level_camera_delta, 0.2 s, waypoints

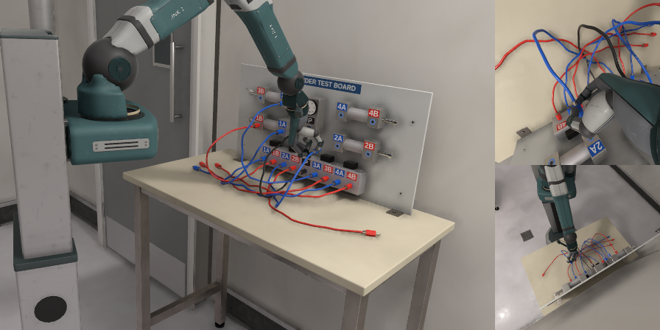R 232 382 1332, 80 60 -4, -52 73 44, 2, tips 19 34 106, 18 57 109, 7 45 63. Base. Camera 1396, 2 31 95, 100 -5 0

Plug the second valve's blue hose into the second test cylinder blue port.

R531500540497492500498t500521487i506476480m500500500 B500500500
